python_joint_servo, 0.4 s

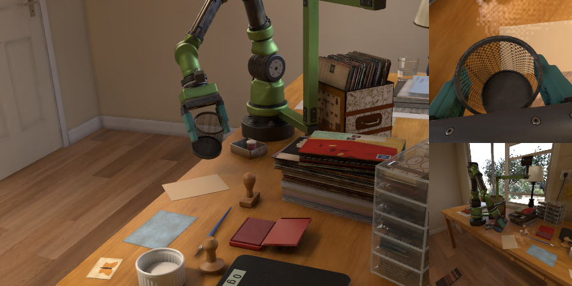R joints -16 10 8 126 28 51 66, 274 232 123, -7 49 -87, 100 8 -4, 81. Camera 696 1487 600, -30 -88 -36, -94 35 -6
arm.servo_j([-0.276, 0.175, 0.142, 2.201, 0.484, 0.886, 1.151])
arm.gripper.move(0.081)

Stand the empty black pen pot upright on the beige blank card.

arm.servo_j([-0.089, 0.492, 0.262, 2.133, 1.133, 0.865, 0.497])
arm.gripper.move(0.072)
